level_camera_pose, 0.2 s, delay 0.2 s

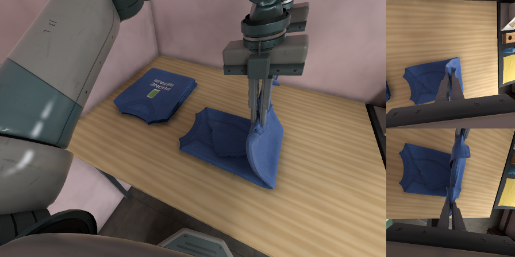R 153 278 267, 22 97 -11, 88 -25 -41, 8. L 235 277 448, 23 97 -10, 88 -25 -41, 8. Base. Head 15 50. Camera 527, 0 77 64, 100 0 0
R538569317522597489588475459008 L559569362523597490588475459008 B500500500 E500500

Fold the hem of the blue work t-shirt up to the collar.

R525578323526596488587471460006 L546578368527596488587471460007
